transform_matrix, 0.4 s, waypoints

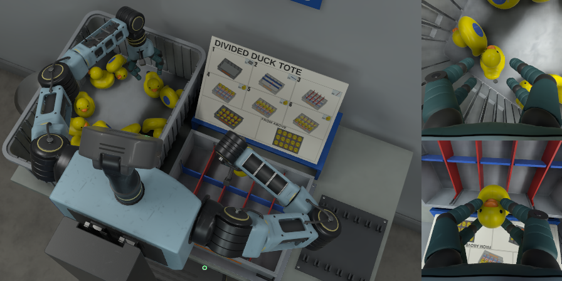R 357 -164 174, 25 -8 -96, -4 99 -10, 25, tips 19 -21 130, 19 20 131, -19 21 131, -19 -22 131. L 561 256 123, -14 -22 -97, -58 81 -10, 53, tips 18 35 131, 19 -34 131, -19 -34 131, -19 34 131. Base. Camera -240 -343 1699, 37 18 -91, 40 -92 -1
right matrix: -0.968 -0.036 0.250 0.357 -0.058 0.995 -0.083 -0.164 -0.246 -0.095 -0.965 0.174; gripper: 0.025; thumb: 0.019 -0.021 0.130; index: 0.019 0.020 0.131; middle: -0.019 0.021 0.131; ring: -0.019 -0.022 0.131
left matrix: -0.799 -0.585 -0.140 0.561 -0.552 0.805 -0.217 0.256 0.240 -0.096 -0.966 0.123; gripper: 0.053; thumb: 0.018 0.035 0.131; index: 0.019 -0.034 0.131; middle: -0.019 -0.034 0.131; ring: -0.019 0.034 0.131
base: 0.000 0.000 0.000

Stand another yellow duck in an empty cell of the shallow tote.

right matrix: -0.971 0.009 0.237 0.353 -0.015 0.995 -0.100 -0.169 -0.237 -0.100 -0.966 0.168; gripper: 0.010; thumb: 0.019 -0.014 0.128; index: 0.020 0.007 0.127; middle: -0.018 0.009 0.127; ring: -0.018 -0.009 0.127
left matrix: -0.799 -0.586 -0.137 0.561 -0.553 0.805 -0.216 0.257 0.237 -0.097 -0.967 0.122; thumb: 0.018 0.034 0.131
